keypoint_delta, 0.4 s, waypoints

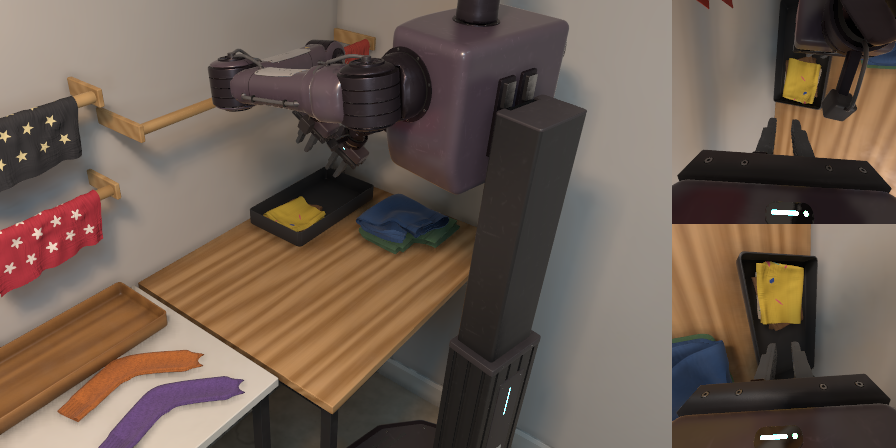R 15 832 1567, -37 87 32, -69 -49 53, 21. L -61 703 1461, -31 86 40, 69 49 -53, 21. Base. Camera 1822, 1 54 84, 100 -3 0

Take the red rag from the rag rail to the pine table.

R507485487494496508496493508 L540351541494496507496493506 B500500500
